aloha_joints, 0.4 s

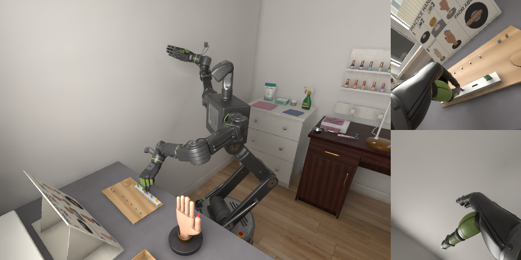R joints 28 112 51 137 -114 81 -19, 275 -281 672, 88 39 27, 37 -92 13, 96, tips 15 -12 123, 21 106 124, 4 106 125, -13 107 122, -28 104 102. L joints 87 37 -108 103 -140 96 -67, 529 241 48, 8 22 -97, -74 -64 -21, 0, tips 13 -43 123, 16 -56 126, 7 -45 63, -10 -43 56, -22 -42 50. Torso joints 357. Base. Camera 535 1161 789, -25 -87 -42, -96 27 1
[1.518, 0.639, -1.890, 1.805, -2.452, 1.674, -1.165, 0.00, 0.013, -0.043, 0.123, 0.016, -0.056, 0.126, 0.007, -0.045, 0.063, -0.010, -0.043, 0.056, -0.022, -0.042, 0.050, 0.497, 1.952, 0.889, 2.390, -1.988, 1.411, -0.325, 1.00, 0.015, -0.012, 0.123, 0.021, 0.106, 0.124, 0.004, 0.106, 0.125, -0.013, 0.107, 0.122, -0.028, 0.104, 0.102, 0.357, 0.000, 0.000, 0.000]

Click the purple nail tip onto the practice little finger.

[1.523, 0.641, -1.887, 1.806, -2.448, 1.675, -1.170, 0.00, 0.014, -0.052, 0.120, 0.018, -0.046, 0.123, 0.007, -0.045, 0.063, -0.011, -0.042, 0.056, -0.022, -0.042, 0.050, 0.497, 1.952, 0.889, 2.390, -1.987, 1.411, -0.326, 1.00, 0.015, -0.012, 0.123, 0.021, 0.106, 0.124, 0.004, 0.106, 0.125, -0.013, 0.107, 0.122, -0.028, 0.104, 0.102, 0.357, 0.000, 0.000, 0.000]
